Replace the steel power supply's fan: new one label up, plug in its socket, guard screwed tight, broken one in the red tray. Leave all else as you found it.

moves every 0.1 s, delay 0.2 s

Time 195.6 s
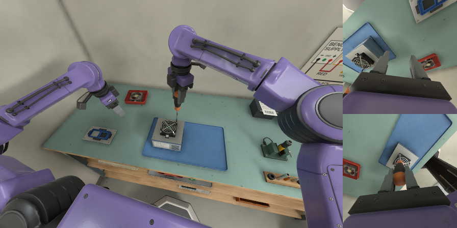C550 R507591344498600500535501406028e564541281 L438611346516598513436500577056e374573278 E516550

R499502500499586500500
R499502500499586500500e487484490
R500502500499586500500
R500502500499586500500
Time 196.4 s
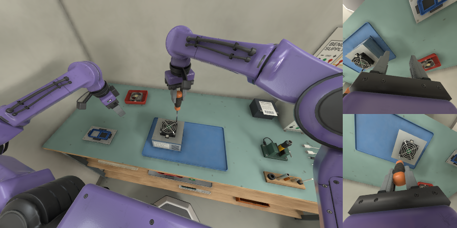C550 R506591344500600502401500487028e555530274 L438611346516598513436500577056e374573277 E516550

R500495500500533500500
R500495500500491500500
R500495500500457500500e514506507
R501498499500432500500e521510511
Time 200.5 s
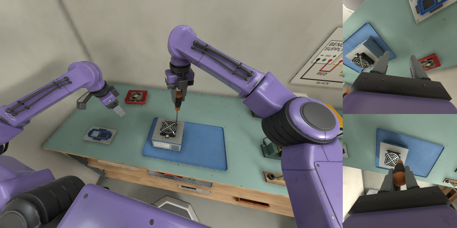C550 R507591344499600499600501502028e565551286 L438611346516598513436500577056e374573278 E516550

R500502500499585500500e496477490
R500502499499585500500
R500502499499585500500
R500502499499585500500e491477489
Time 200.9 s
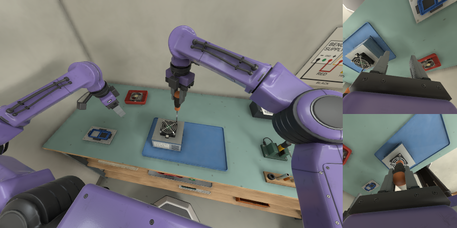C550 R507591344498600500564501423028e564544283 L438611346516598513436500577056e374574277 E516550

R499502500499585500500
R499502500499586500500
R499502500499585500500e484481489
R499502500499585500500
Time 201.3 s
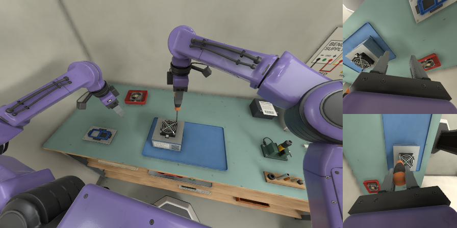C550 R506591343498600501480501402028e561536279 L438611346516598513436500577056e374573277 E516550

R499502500499585500500
R500502500499585500500
R500502500499585500500e478488488
R500501500499581500500e482492491
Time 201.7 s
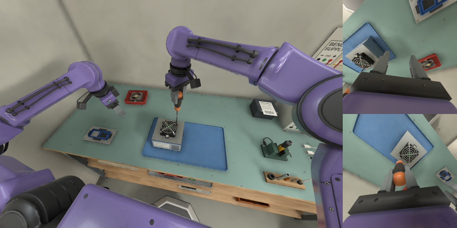C550 R506591343499600502411500455028e556531275 L438611346516598513436500577056e374573277 E516550

R500498500499560500500
R500495500499532500500e498500500
R500495500500491500500e507504504
R500495499500456500500e516508508
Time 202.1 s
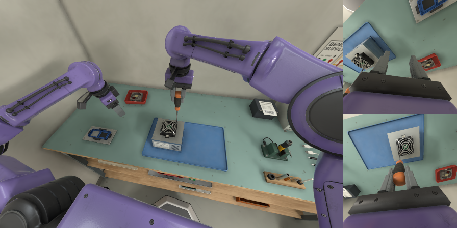C550 R506591343500600501405500531028e551529272 L438611346516598513436500577056e374573277 E516550

R501498499500432500500e520512511
R501499499500421500500
R501500500500417500500
R501500500500416501500
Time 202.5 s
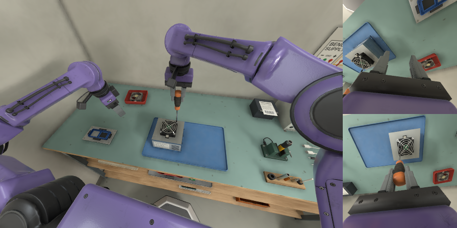C550 R506590343500600501400500491028e556532275 L438611346516598513436500577056e374573277 E516550

R500499500500416501500
R500499500500416501500
R501499500501416500500
R501500500501415500500e511522512
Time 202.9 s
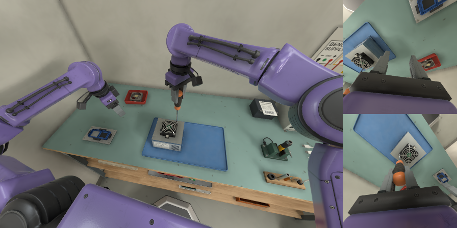C550 R506590343498600500443499418028e561537279 L438611346516598513436500577056e374573277 E516550

R501500500501415500500
R500500500500415500500
R501500501500415500500e505525511
R500500501500415500500
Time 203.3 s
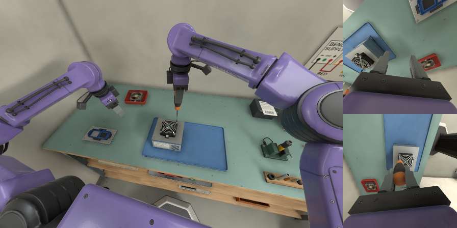C550 R507590343499600499529500404028e564543282 L438611346516598513436500577056e374573277 E516550

R500500501501415501500
R500500500501416501500e501526510
R500500500500416501500
R500500500500416500500
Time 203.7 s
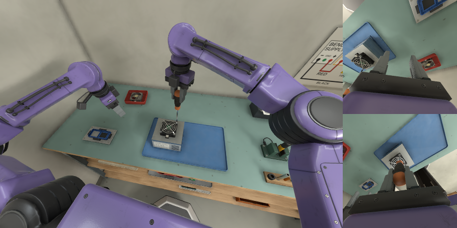C550 R507590344499600499593500463028e565550285 L438611346516598513436500577056e374573277 E516550

R500500500500415500500e495525507
R500500500501415500500
R500500500500415501500
R500500500500420500500
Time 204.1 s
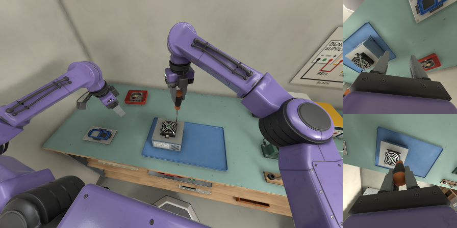C550 R506590344500600498587500549028e564558287 L438611346516598513436500577056e374573277 E516550

R500504500500440500500
R500507500500469500500
R500507500500509500500
R500504500500544500500e506492497
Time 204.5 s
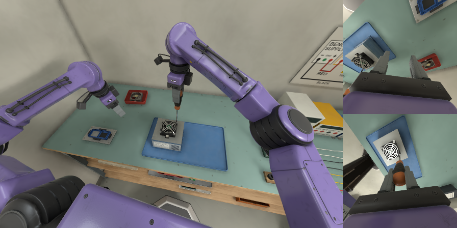C550 R506590344501600499527500596028e562563289 L438611346516598513436500577056e374573277 E516550

R501502499500568500500e506484497
R501502500500580500500
R500502500499584500500
R500502500499585500500e504475493
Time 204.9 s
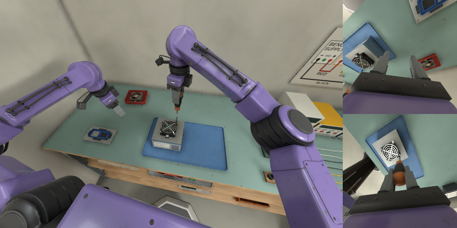C550 R506591344500600499562500578028e564560288 L438611346516598513436500577056e374573278 E516550

R500502500499585500500
R501502500499585500500e502478493
R500502500499586500500
R500502500499586500500
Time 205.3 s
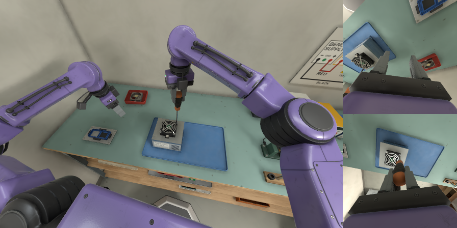C550 R507591344499600499600501502028e565552286 L438611346516598513436500577056e374573278 E516550

R500502500499586500500e497476490
R500502500499585500500
R500502500499585500500e494478490
R500502500499585500500
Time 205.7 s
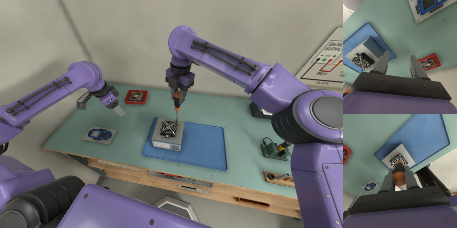C550 R507591344498600500564501423028e565544283 L438611346516598513436500577056e374573278 E516550

R499502500499585499500
R499502500499585499500e487479488
R499502500499585500500
R500502500499585500500
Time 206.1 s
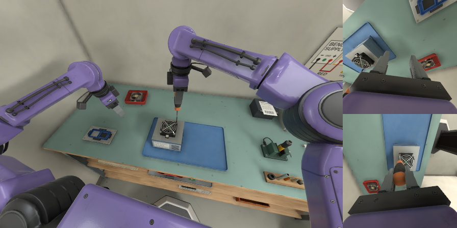C550 R506591344498600501480500402028e562537279 L438611346516598513436500577056e374573278 E516550

R500502500499585500500
R500502500499586500500e480485488
R499502500499586500500
R499502500499586500500
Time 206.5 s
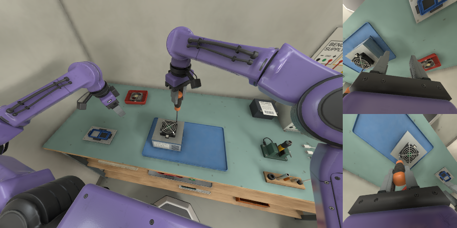C550 R506592344499600501412500453028e556532275 L438611346516598513436500577056e374573277 E516550

R499502500499586500500e483494493
R500502500499582500500e491499497
R500502500500562500500
R500502500500538500500
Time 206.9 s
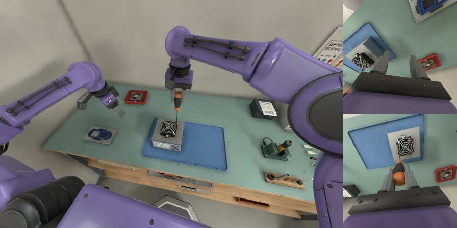C550 R506591344500600501408500539028e551529273 L438611346516598513436500577056e374573277 E516550

hold
hold
hold
R500502501
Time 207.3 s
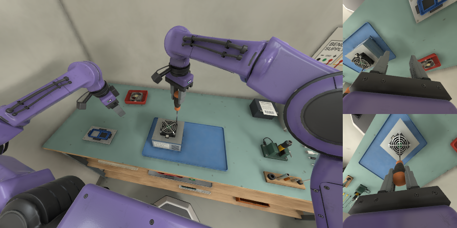C550 R506591344501600501431500572029e551529272 L438611346516598513436500577056e374573277 E516550

hold
hold
R500502500500494500500
R500501500500488500500
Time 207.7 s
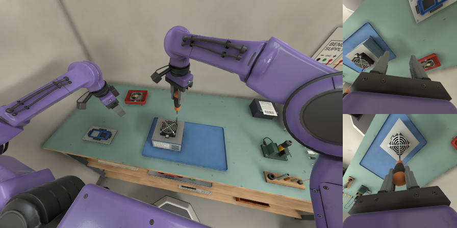C550 R506591344501600501432500573028e551529273 L438611346516598513436500577056e374573277 E516550

R500496500500487500500
R499492500500487500500
R494488496500477500500e505501502
R487487491500463500500
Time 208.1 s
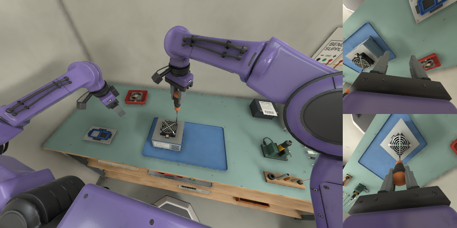C550 R506591343501600501425500567028e551529273 L438611346516598513436500577056e374573277 E516550

R476489483500450501500
R466492476500443500500
R459495472500440500500e497503502
R457498470500440500500
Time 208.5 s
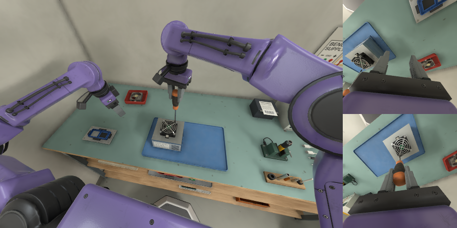C550 R502588341500600501406500535028e552529273 L438611346516598513436500577056e374573277 E516550

R462502474500440500500
R470505479500443501500
R481505487500457501500
hold
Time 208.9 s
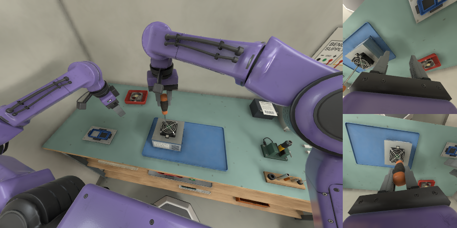C550 R490587332500600501404500472028e551531274 L438611346516598513436500577056e374573277 E516550

hold
hold
R500500499500499500500
hold
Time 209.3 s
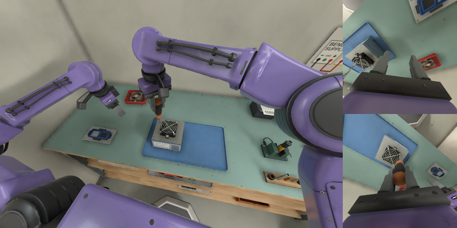C550 R486588330499600501416499446028e551532275 L438611346516598513436500577056e374573277 E516550

hold
R501502499
R502506499500500499500
R502509499
R501510499500504499500
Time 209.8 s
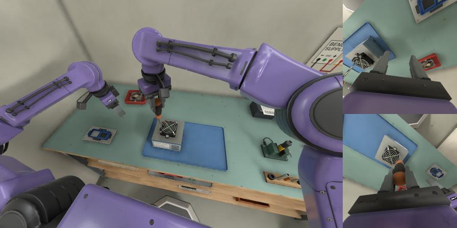C550 R486589330499600501416500445028e551532275 L438611346516598513436500577056e374573277 E516550

R500508500500524500500e497498498
R500505500500548500500e494496496
R500503501500568500500e493496496
R500502501500574499500e494499498
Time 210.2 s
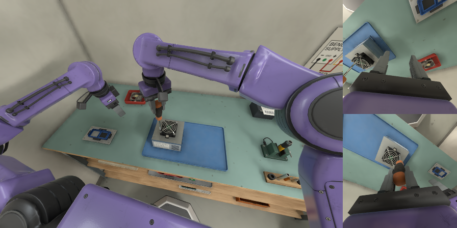C550 R486591330499600501408500461028e551532275 L438611346516598513436500577056e374573277 E516550

R500502501499557500500
R500502501500536500500
R501502501500517500500
hold
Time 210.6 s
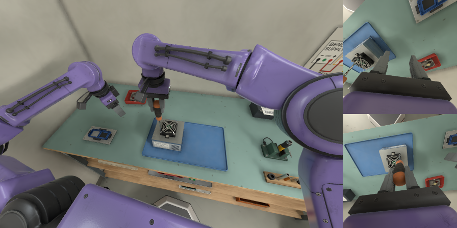C550 R486591330500600501403500522028e549531274 L438611346516598513436500577056e374573277 E516550

hold
hold
R500502501500494500500
R501499500500488500500
